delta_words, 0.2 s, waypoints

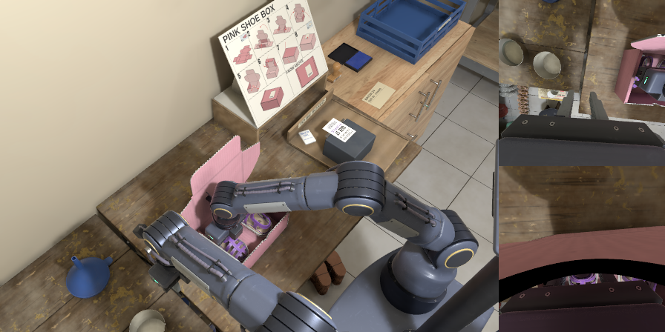R -64 1092 551, -7 100 6, 63 0 78, 51. L -149 954 377, 0 100 0, 64 0 77, 30. Base. Camera 1124, 0 81 59, 100 0 0

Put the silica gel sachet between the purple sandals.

R up 25 open 6 L right 0 B500500500
